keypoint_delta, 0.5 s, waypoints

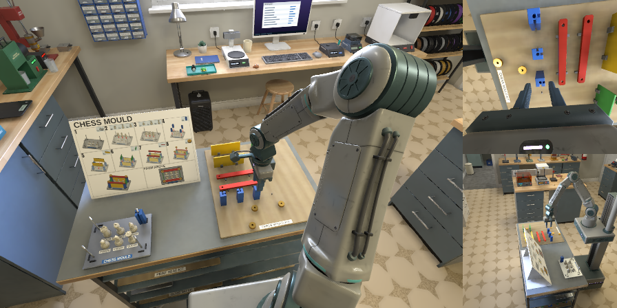R 95 647 499, 0 100 0, -21 0 98, 36. Base. Camera 747, 0 71 71, 100 0 0

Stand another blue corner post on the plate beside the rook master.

R501546501499499500499499500 B500500500
